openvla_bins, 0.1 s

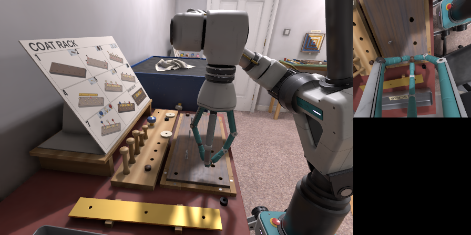R 81 106 470, -4 91 42, 67 33 -66, 13, tips 0 -13 199, 12 6 199, -11 6 200. Base. Camera 362, 3 -91 -42

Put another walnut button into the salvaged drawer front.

134 130 126 129 120 125 1 128 128 128 128 128 128 128 128 128 128 128 128
